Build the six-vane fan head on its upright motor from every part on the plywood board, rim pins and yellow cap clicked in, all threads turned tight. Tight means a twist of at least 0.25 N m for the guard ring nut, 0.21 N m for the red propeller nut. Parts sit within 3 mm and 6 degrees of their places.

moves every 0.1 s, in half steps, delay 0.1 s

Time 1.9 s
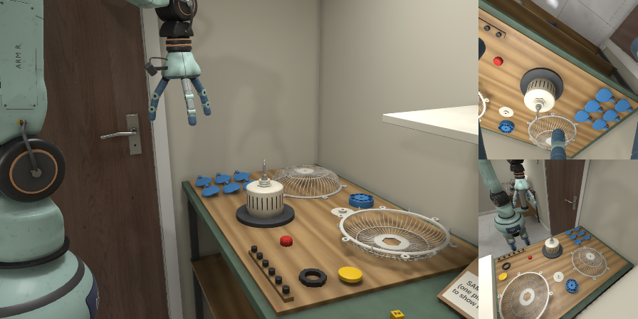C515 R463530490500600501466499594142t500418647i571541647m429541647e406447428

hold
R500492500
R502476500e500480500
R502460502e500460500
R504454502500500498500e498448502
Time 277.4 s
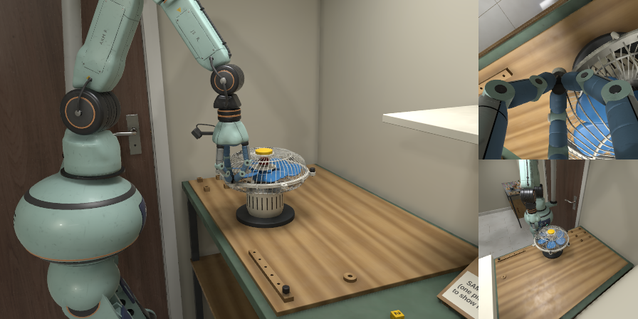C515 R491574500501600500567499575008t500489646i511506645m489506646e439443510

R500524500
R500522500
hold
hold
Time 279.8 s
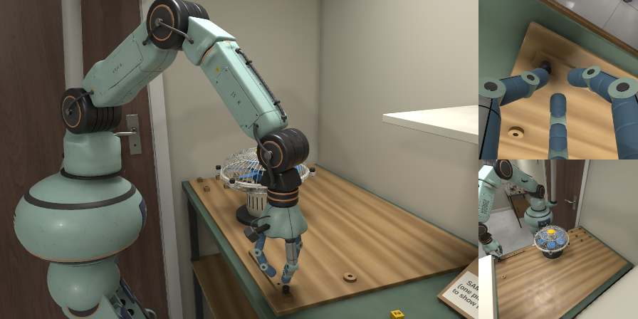C515 R517602424500600501470499595022t500481647i517510647m484509646e468483465

R503526492
hold
hold
R500500502
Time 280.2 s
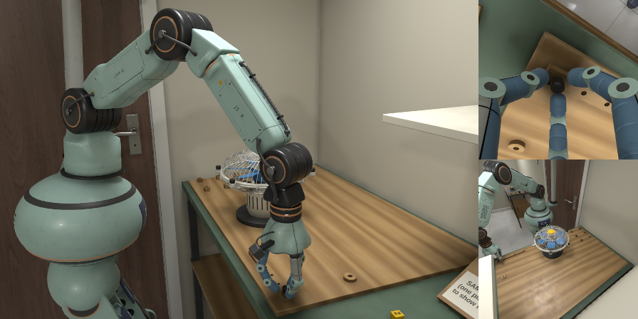C515 R518606423500600500469500595022t500481647i517510647m484509646e469485464

hold
R500500500
Rt500505500i496498500m504498500
hold
Rt500505500i496497500m504498500
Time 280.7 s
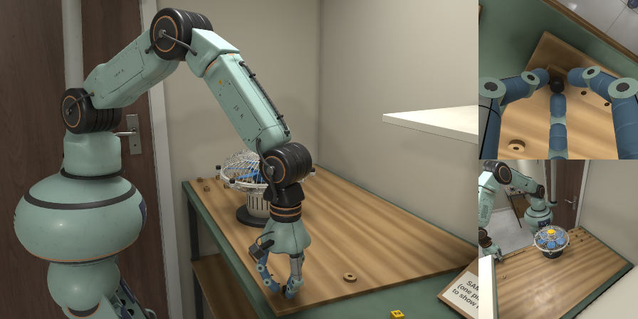C515 R518606423500600500469500595019t500483647i515509647m485509647e469485464

Rt500505500i495497500m504498500
Rt500505500m504498500
Rt500501500i499500500m501499500
Rt500508496i489494494m510494494
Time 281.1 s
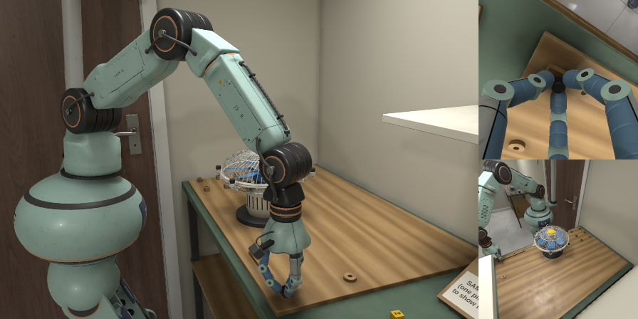C515 R518606423500600500469500595012t500487648i512507648m488507647e469485464

Rt500516490i480488486m520488486
Rt500521487i474485480m526485480
hold
R500488502
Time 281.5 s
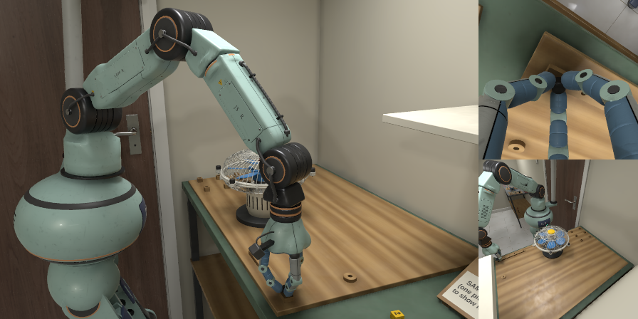C515 R518606423500600500469500595008t500489646i511506646m489507646e469485464

R500470504i476486482
R503456524
R506452558
R509450586
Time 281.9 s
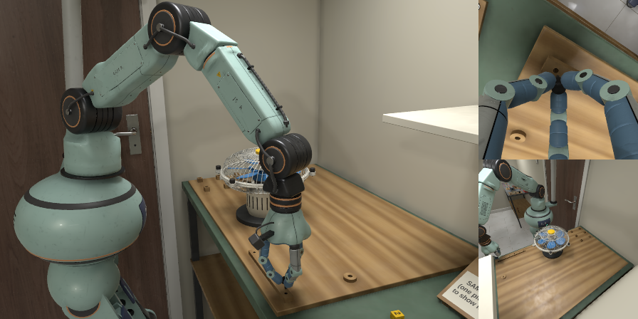C515 R518599427500600500469500595008t500489646i511506646m489507646e467478469

R512448597
R512448603
R510450604
R510450602
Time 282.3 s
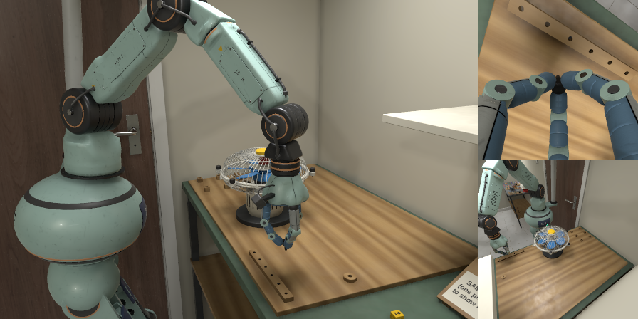C515 R520588449501600499469501595008t500489646i511506646m489507646e465466483

R510448602
R510448604
R512448603
R510450602
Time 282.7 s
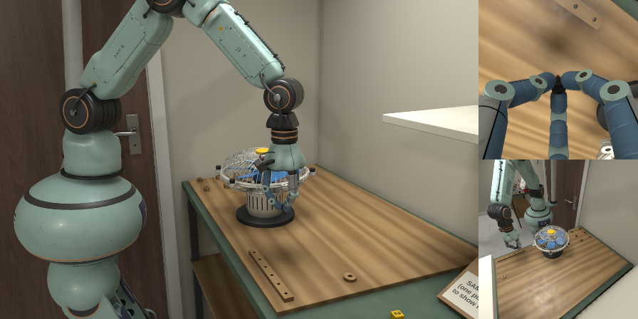C515 R522577471500600500469501595008t500489646i511506646m489507646e460458496

R510452596
R509464582
R508480562i475487482m524484482
R504496536
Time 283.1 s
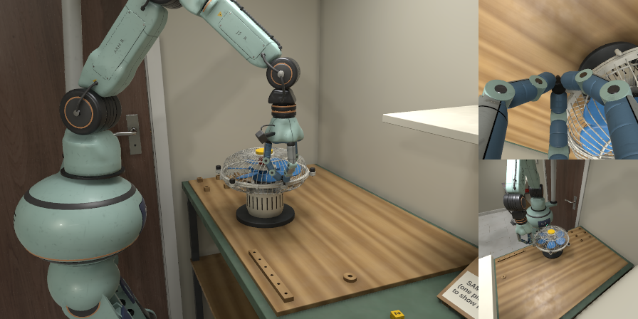C515 R524568490500600500469500595008t500489646i511506646m489507646e457454505

R503500514
hold
hold
hold
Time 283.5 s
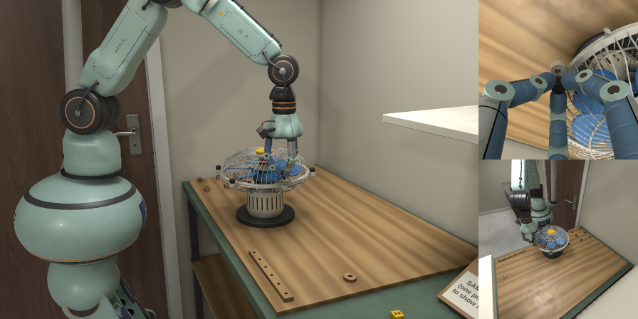C515 R525568493500600500469500595008t500489646i510506646m489506646e457454506

R498510500
R498520500
R498522500
R500518500
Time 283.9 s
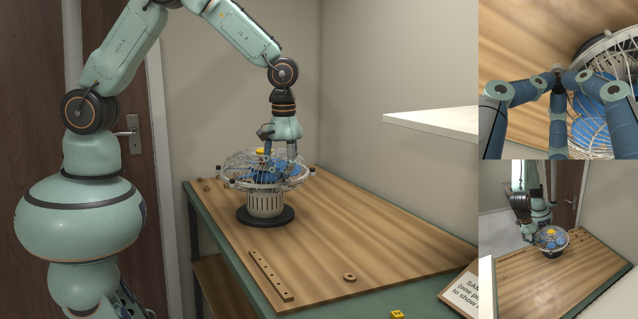C515 R524570493500600500469500595008t500489646i510506646m489506646e458455506

R500512500
hold
hold
R500512500
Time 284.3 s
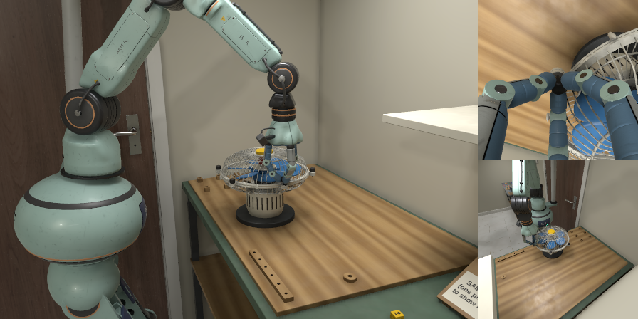C515 R524572493500600500469500595008t500489646i510506646m489506646e459455505

R500520500
R498524500500500500500
R498524500
R498522500
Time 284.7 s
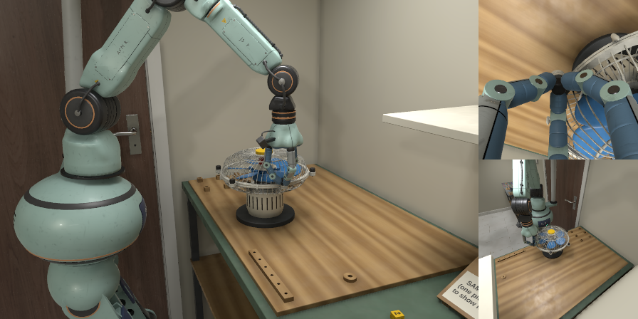C515 R525574493501600500469500595008t500489646i510506646m489506646e460456505

Ri476486482m525486482
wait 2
R498506500t500510495i487493493m513493493
R498492500t500501500i499500500m501500500
R498472500t500498500i502501500m498501500
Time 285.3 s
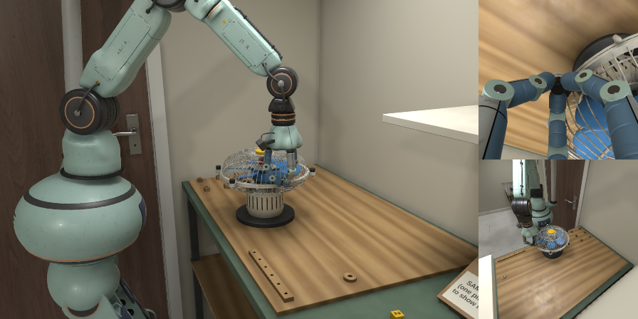C515 R524574493501600500469500595009t500488646i510506646m488506646e459456505

R494450502t500496499i503502499m497502499
R469428510t500490499i509505499m492505499
R443420520t500478500i519511501m481511501
R426412527t500475501i523513502m478513501
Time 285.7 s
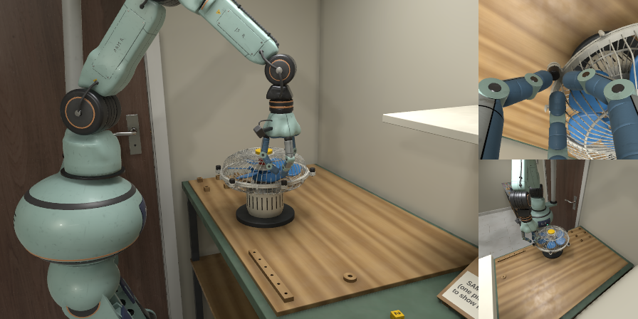C515 R520563495501600500469500595023t500480646i516509645m483509646e449448508

R416408529
R416412529t500491500i511506500m491506500
R422416527
R437432522
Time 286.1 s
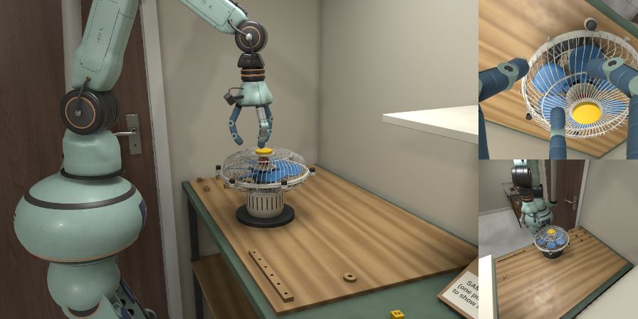C515 R502544501501600500469500595067t500458647i536521647m464521647e425438512

R455452517t500499500
R476476507
hold
hold
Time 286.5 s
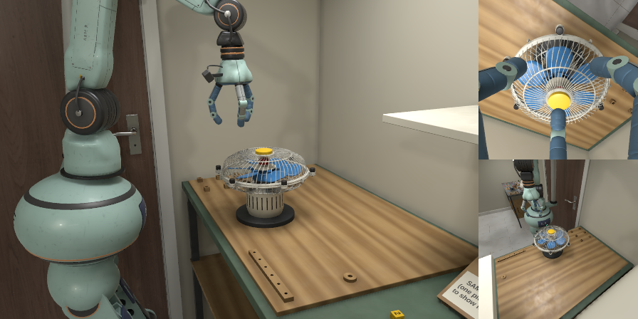C515 R494535504501600500469500595070t500457647i537521646m463521647e416436513

hold
hold
hold
hold
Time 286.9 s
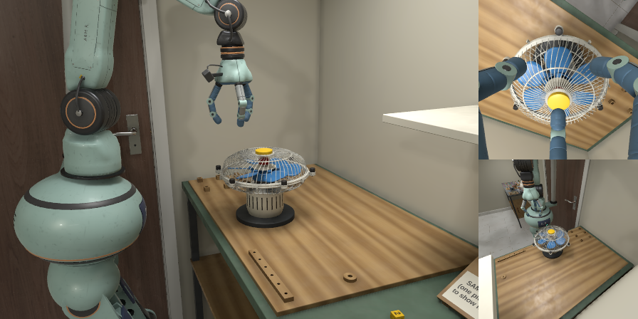C515 R494535504501600500469500595070t500457647i537521646m463521647e416436513

hold
hold
hold
hold
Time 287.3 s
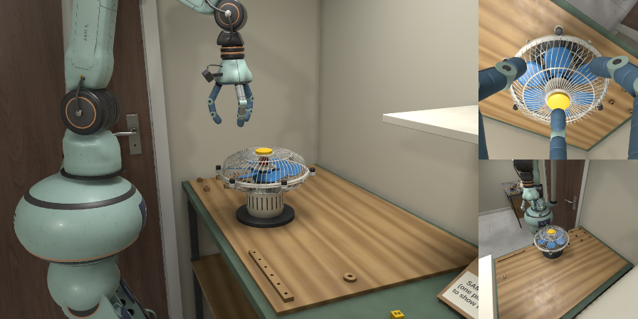C515 R494535504500600500469500595070t500457647i537521646m463521647e417436513

hold
hold
hold
hold
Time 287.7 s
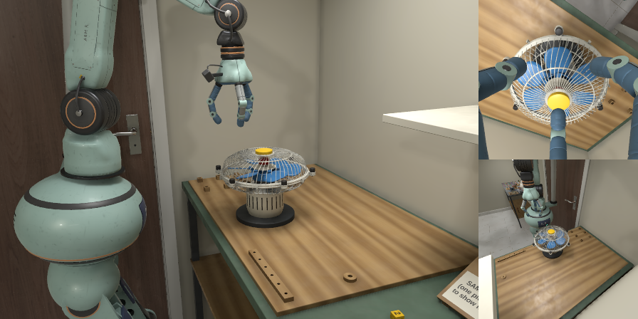C515 R494535504500600500469500595070t500457647i537521646m463521647e417436513

done
